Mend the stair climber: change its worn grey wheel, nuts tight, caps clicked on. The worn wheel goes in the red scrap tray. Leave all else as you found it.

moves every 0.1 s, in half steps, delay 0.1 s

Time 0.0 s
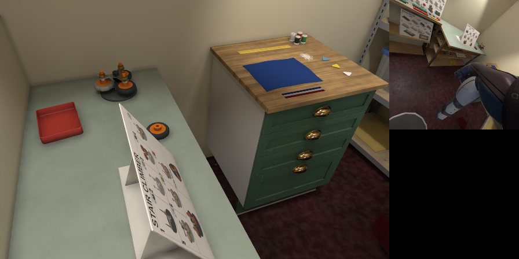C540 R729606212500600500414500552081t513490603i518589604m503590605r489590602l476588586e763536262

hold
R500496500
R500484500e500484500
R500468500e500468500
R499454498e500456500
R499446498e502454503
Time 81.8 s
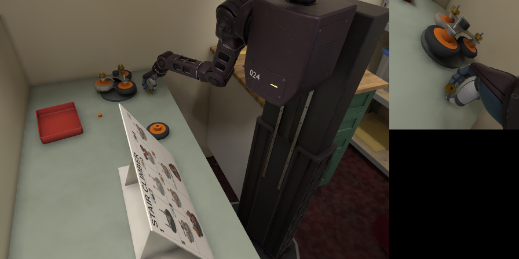C540 R450681533500600500418500557019t512524604i520556605m506555605r492536547l482535542e523628481

Rt500504499i499498499m500499499
Rt500500501i499500500m500499500
Rt500498500i500502500m500502500
Rt500496500i501504500m500504500
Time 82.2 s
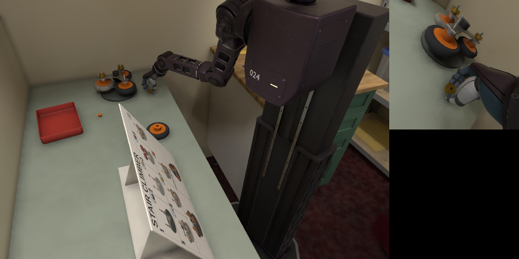C540 R450681533500600500418500557021t512522605i520557605m506555605r492536547l482535542e523628481

R500494497t500494499i501506500m500507500r500500501l500500501
R500486497i500503500m500505500r500500503l500498504
R499472499t501497500r500499504l500499503
R494456500500502500500r500498506l501499505
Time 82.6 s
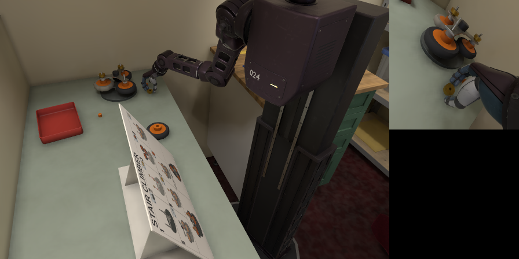C540 R450679533500600500418500557032t512517604i520562605m506562605r492536549l482534545e523628481

R484436506500504500500
R473420512500506500500r500499503l500499503
R453404519500508500500
R438394527500510500500r500500501l500500501
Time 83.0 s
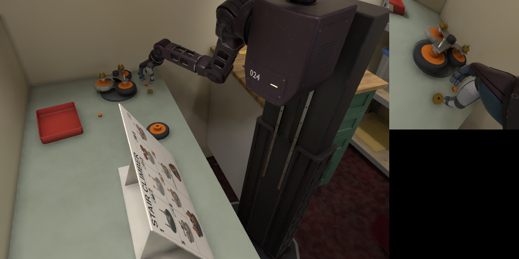C540 R446666535500600500420500559033t513516604i520562605m506562605r492534554l482533549e522626484

R428392531501512499500
R424396532501516499500
R422398534500518500500
R422402534500520500500
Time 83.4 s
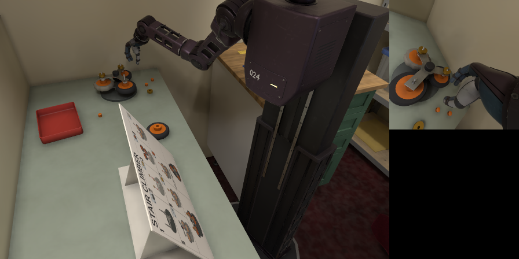C540 R431645542500600500426500567033t513516604i520562605m506562605r492534555l482533550e508616492

R428414531500522500500
R441430525501522501500
R458450517501522501500
R474466510503520500500
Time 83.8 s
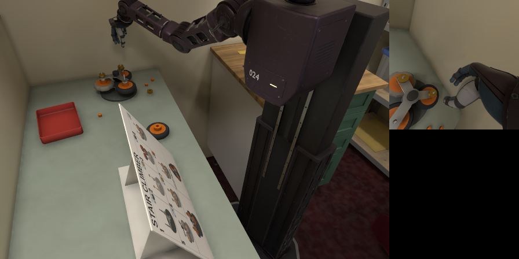C540 R418629548500600499437500577033t513516604i520562605m506562605r492534555l482533550e491602496

R489484502501514499500
hold
hold
hold
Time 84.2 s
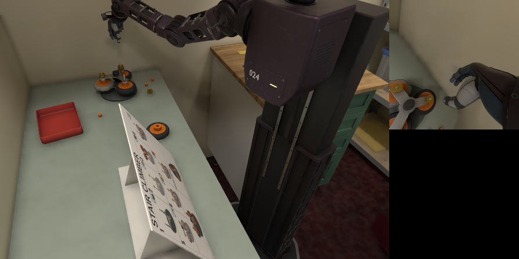C540 R415626549500600500443500582033t513516604i520562605m506562605r492534555l482533550e486596497

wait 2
R500508497e497506500
R501522499e497522500
R501538499e497538500
R500550497e499548499
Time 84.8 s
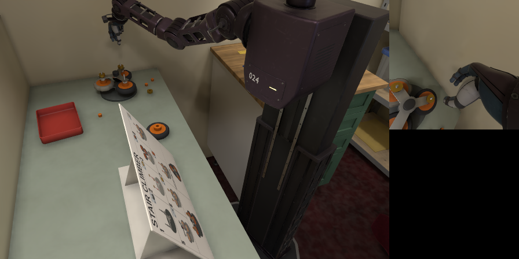C540 R415629550500600500443500582033t513516604i520562605m506562605r492534555l482533550e486598496

R502560496e499552499
R502560496e500552497
R503554497e499548499
R500542497e497542500
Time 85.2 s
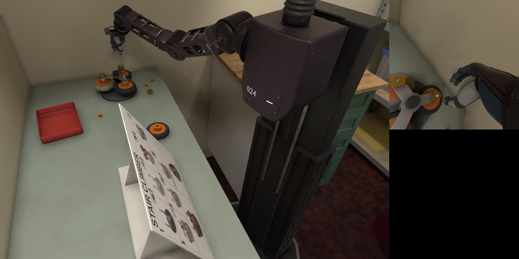C540 R415641549500600500443500582033t513516604i520562605m506562605r492534555l482533550e486609496

R500540497e497542500
R500534497e497542503
R501524499e499530501
hold
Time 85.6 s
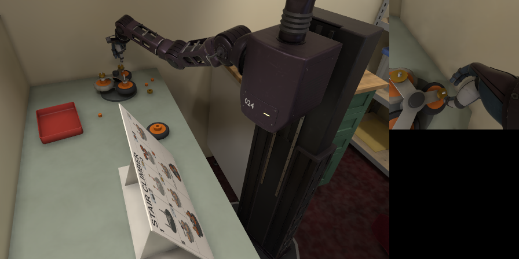C540 R415649549500600500443500582033t513516604i520562605m506562605r492534555l482533550e486618496

hold
R502498496
hold
hold
R502510496500516500500
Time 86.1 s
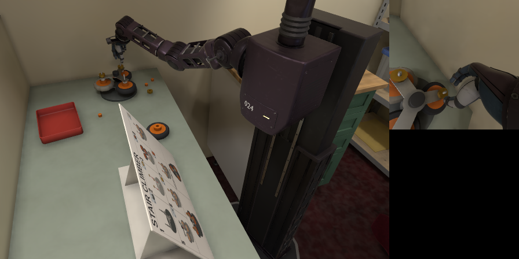C540 R415650549500600500443500582033t513516604i520562605m506562605r492534555l482533550e486620496

R503520497500532500500
R502532496500542500500
R502534496501542501500
R502530496501542501500
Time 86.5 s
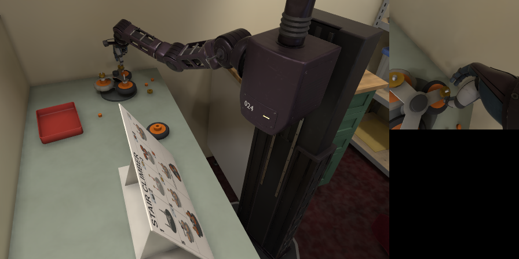C540 R415653549500600499459501591033t513516604i520562605m506562605r492534555l482533550e484620495

R503522497500542500500
R500512497500542500500
R502506496500538500500t500505500i500496500m500495500
R502500496500524500500
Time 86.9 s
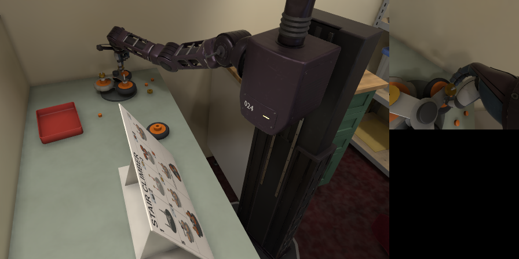C540 R415659549500600499487501599033t513516604i520562605m506562605r492534555l482533550e478618491

R503498497t500505500i500496500m500495500
Rt500504500i500496500m500495500
R503498497500494500500t500504500i500496500m499500500
R502500496500460500500t500505499i499498500m499498499
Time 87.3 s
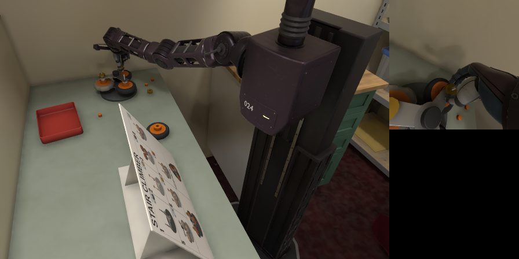C540 R415659549500600499497501600023t513522604i520557605m506557605r492534555l482533550e475615490

R502500496500420500500t501516495i499494498m499492497r500500498l500500499
R507500499500392500500t502524490i498489496m500486494l500500498
R506498500500380500500t502525490i498488496m500486494r500500498l501500498
R504496502501380501500t500525490i498486496m500485494r500500498l501501498
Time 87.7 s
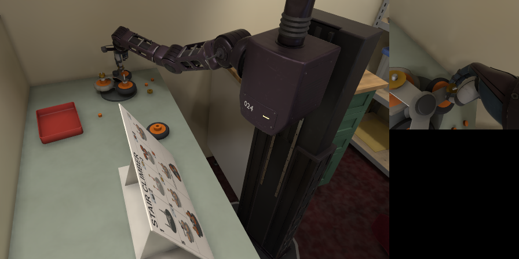C540 R415659549500600499454501589018t515525604i520555605m505556605r492534554l482533549e485622494

R503496500500390503500r500500498l501500498
R501496499500404503500t499525489r500500498l500500498e483432526
R501496499500438503500i498487495r500500498l500500498
R503496500501474501500
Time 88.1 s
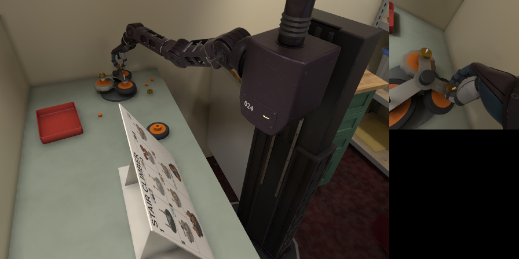C540 R415659549500600499405501531017t515525604i520554605m506555605r492534551l483533546e488616500

Rt497525490i498488496m499487495r500500498l500500498
hold
hold
Rt498513496i499494498m499494497
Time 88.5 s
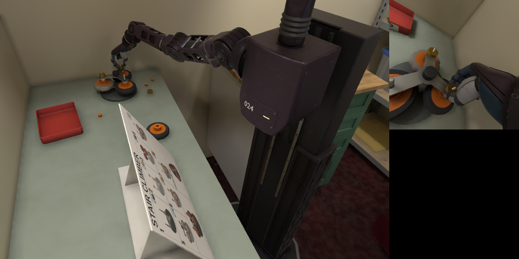C540 R415659549500600500402500520017t515525604i520554605m506555605r492534549l482533544e487613501

R501498499500508500500t501500500i500499500m500499500r500500501l500500501
R501498499500536500500t500498500i500502500m500502500
R503498497499568499500t500497500i500504500m501504500
R503500497500592500500t497506499i500497499m500497499r500500506l500499505
R502500496500610500500t498513497i499492498m499492498r500500504l500500504
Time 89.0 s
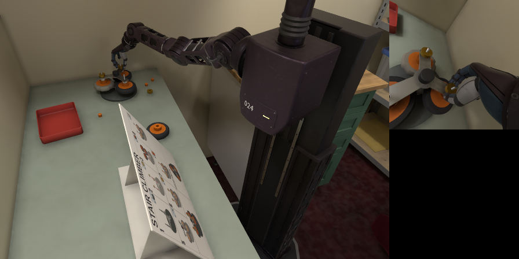C540 R415659550500600500409501542023t516522604i520558605m506557605r492534550l482533545e490618500

R500498494501606501500t500520494i499488497m499489496r499501500l500501501
R499496496501568501500t503521493i498488497m499491497r500500498l501501498
R500496497500512500500t504521493r500500498
R500498497499446499500t505521493r500500498l500500498
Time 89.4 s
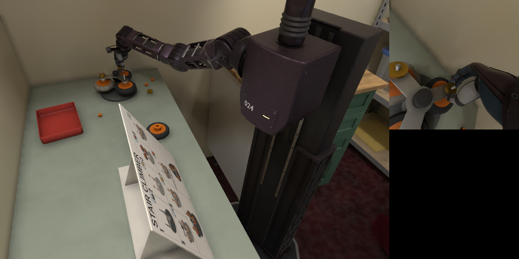C540 R416659549500600500452500588018t511524604i520555605m505554605r492534552l482534547e487621496

R500498497500400500500t505520493r500500498l500500498
R501498499499386501500t504515496i499491498m500495498r500500498
R500498497499392501500l500500499
R499498496501424501500t500507498i499495499m500498499e474440513
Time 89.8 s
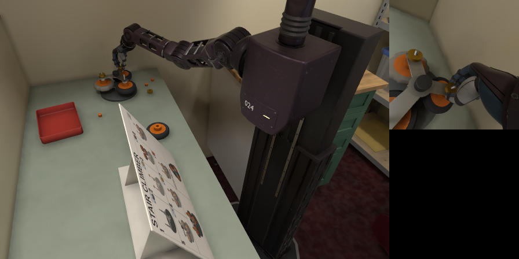C540 R416659550501600499414501552018t514525604i520556606m504554605r492534550l482534545e490619500

Rt498500500i500500499m500501500r500500501l500500501
R500498494500516500500t499498500i500503500m500503500
R502498493500560500500t499496500i500505500m500505500
R503500494501586499500i500504500e523546490
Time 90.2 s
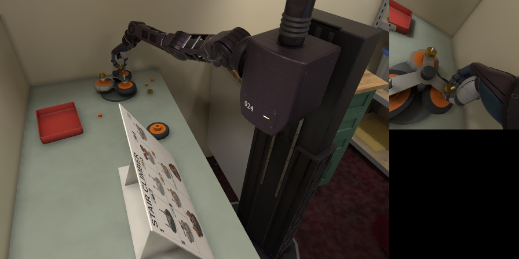C540 R415659550500600499403500525022t513522605i520557605m504555605r492534550l482534545e488613502

R502498496501604499500i500502500
R499498496500618500500t500505500i500494500m501496501r500500505l500499505
R499498496501614501500i500495500
R499498496501604501500i500494500m501496500
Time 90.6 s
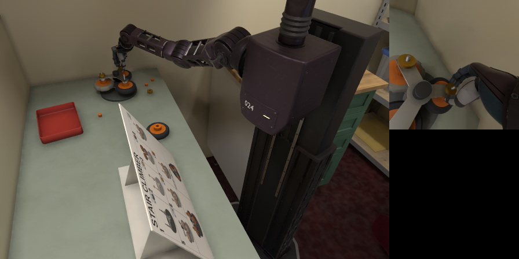C540 R415659549501600499441501581026t513520605i520560606m505558605r492534552l482533547e489619499

R502498496501586499500t501506498i500498499m500498498
R503496497501554499500t502515496i499495498m500494497r500500498l501500498
R504496499501514499500t503521493i499492497m499489495
R504498499500464500500t502513496i499495499m499492497r500500497
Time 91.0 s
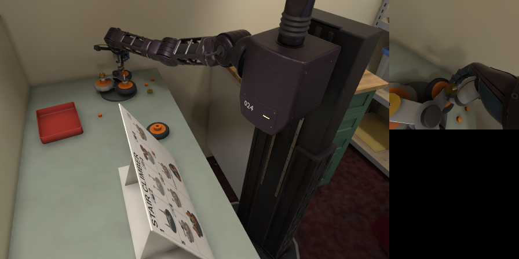C540 R415659549500600500496500600020t512524604i520555605m505557605r492534555l482533550e477614493

R506498497500428500500l501500498
R507496499500406500500t501513496m500492497r500500498
R506496500500390500500t499515495i499493498m500491497r500500498l500500498
R503496500500382500500t498517494i499492497m500491496r500500498l500500498
